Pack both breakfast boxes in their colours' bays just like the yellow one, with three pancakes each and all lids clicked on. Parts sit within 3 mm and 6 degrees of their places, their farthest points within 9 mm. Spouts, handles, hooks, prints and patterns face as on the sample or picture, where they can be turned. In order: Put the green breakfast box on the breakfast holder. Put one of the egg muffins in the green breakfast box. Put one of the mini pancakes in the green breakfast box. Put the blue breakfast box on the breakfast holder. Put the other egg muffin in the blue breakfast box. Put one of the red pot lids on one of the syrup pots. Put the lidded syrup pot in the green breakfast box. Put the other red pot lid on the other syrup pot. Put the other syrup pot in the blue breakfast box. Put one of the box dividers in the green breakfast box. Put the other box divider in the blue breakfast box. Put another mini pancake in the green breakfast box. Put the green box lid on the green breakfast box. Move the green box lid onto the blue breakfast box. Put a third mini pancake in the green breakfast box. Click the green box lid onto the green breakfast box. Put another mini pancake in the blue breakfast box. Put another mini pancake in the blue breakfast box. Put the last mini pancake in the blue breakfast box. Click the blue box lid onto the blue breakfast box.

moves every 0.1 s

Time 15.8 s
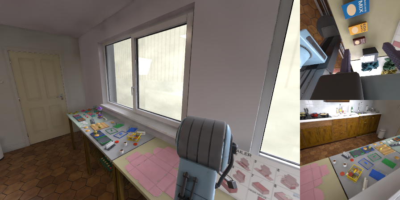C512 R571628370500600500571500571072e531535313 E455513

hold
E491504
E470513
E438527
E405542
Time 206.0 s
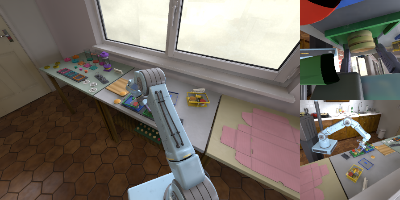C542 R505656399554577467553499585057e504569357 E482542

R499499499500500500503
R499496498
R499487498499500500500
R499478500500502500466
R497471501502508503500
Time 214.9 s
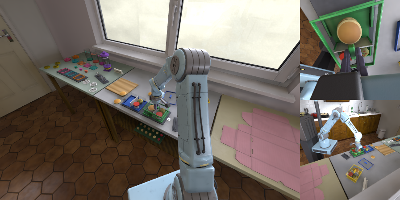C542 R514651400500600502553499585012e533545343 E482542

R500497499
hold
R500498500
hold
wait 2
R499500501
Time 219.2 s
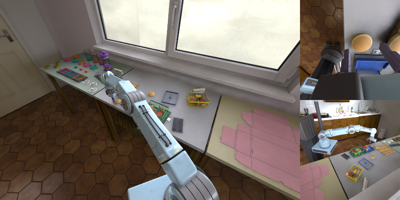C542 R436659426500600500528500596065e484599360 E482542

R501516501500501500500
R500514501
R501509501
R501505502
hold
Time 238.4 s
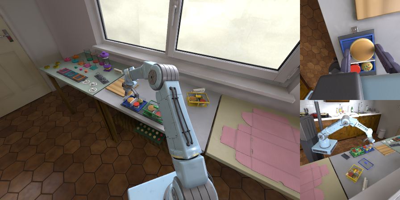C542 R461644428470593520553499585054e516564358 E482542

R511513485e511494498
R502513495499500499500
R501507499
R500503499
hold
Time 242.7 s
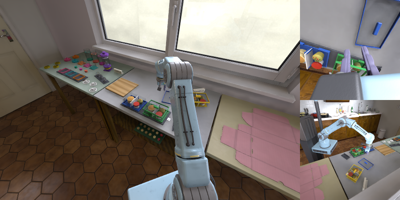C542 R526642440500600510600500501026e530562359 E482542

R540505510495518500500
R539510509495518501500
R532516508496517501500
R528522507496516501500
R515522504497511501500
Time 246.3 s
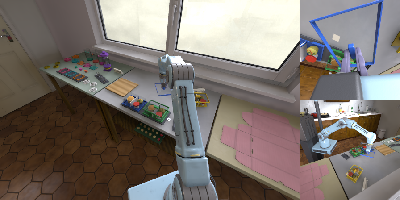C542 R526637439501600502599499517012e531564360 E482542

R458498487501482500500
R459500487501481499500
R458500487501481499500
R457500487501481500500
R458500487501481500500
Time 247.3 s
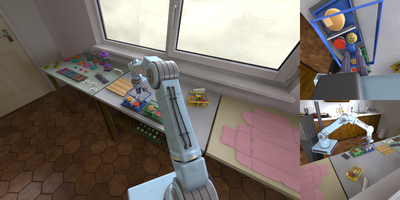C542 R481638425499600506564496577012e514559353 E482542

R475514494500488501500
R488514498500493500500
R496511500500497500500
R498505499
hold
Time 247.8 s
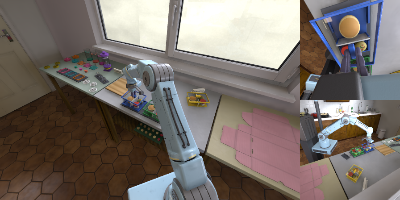C542 R474644423498600506553496584012e510562354 E482542

hold
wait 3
R500502501501499500500
R500504501501499499500
R500508500
R500511500e502504505
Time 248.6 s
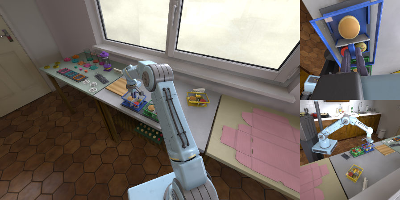C542 R474645424499600507553494585012e510563355 E482542

R499509501
R498504502
R497502501499500498500
R499502501498500496500
R500502501
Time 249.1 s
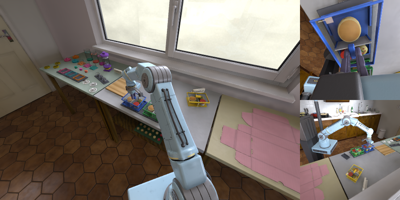C542 R473649424502600506553494585012e509566356 E482542

R502501502499500499500
R502501502497500502500
R501503501495500503500
R501505500496500502500
R500506499
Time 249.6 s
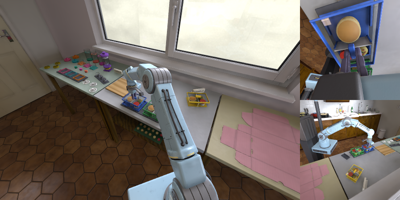C542 R474650425500600500553500585012e510569359 E482542

R499509499
R499513499
R500517499
R500519499
R500520499
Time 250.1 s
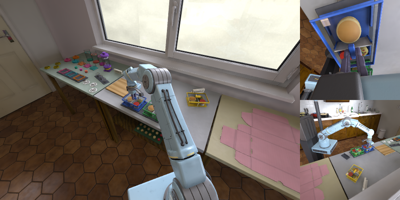C542 R473651425500600501553499585012e509569360 E482542

hold
R500514499
R500508499
R500503499
R500499499
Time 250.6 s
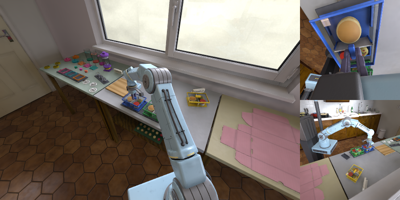C542 R474650425500600501553500585012e510569359 E482542

hold
R500499500
hold
hold
R500502500
R500504500501500501500
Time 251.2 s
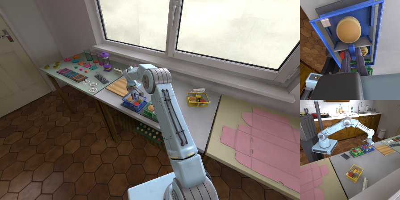C542 R474650425500600500553500585012e510569359 E482542

R500507500
R500512500
R500515500
R500519500
R500520500
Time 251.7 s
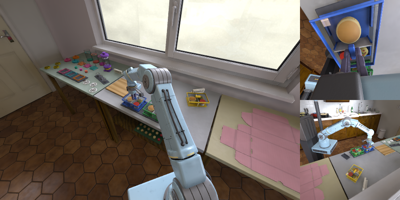C542 R473651425499600502553499585012e509569360 E482542

hold
R500520500
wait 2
R500525500
R500528500
R500528500
hold
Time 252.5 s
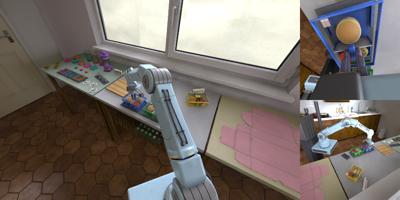C542 R473651426499600502553499585012e509569360 E482542

hold
R500518500
R500509500
R500503500
R500499500
R500498500
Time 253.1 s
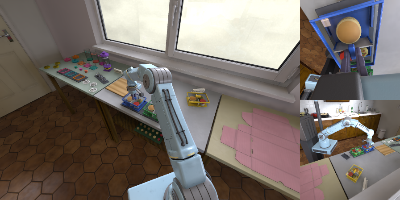C542 R474650425499600501553500585012e510568359 E482542

hold
hold
hold
R500501500
R500503500500500500510
R500502500500500500504
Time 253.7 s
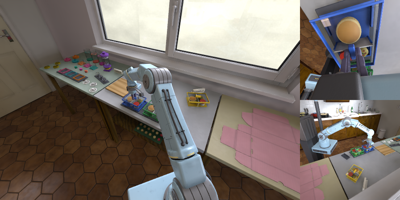C542 R474651425499600501553500585014e510569359 E482542

hold
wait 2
R500501499
R499499499
R499491499
R499481499500500500540
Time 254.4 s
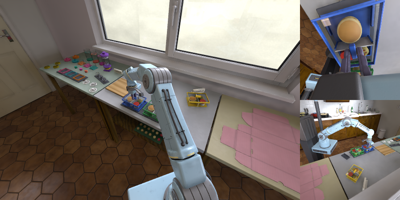C542 R473649424499600501553500585016e510568358 E482542

R500469499500500500540
R500460500500500500540
R500457500500500500540
R500460500500500500529
R500469500
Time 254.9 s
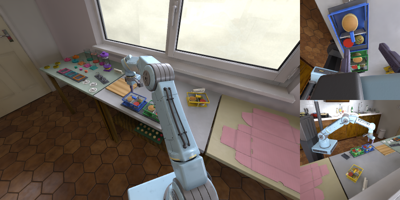C542 R473629424499600501553500585071e511561354 E482542

R500480500
R500491500
hold
hold
R500500500
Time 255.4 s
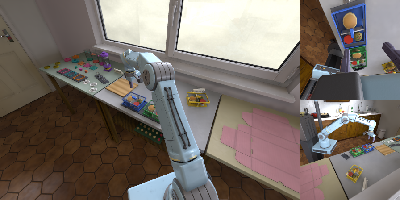C542 R473624424499600501553500585072e511560353 E482542

hold
hold
hold
hold
hold
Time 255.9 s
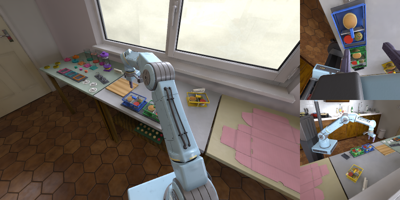C542 R473624424499600501553500585072e510560353 E482542

done
